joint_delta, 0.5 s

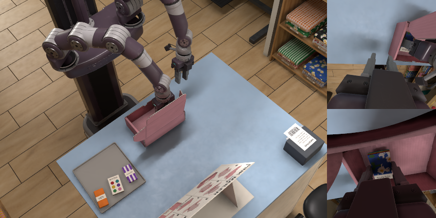R joints -31 60 6 84 -1 32 35, 459 45 45, -1 -2 -100, -5 -100 2, 55. L joints 8 29 15 116 39 20 -44, 418 189 137, 9 -21 -97, -1 -98 21, 34. Torso joints 766. Base. Camera 1298 -513 1584, -46 31 -83, 63 77 -7

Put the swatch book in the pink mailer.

R501534509479500473497490 L500501500500500501500500 B500500500
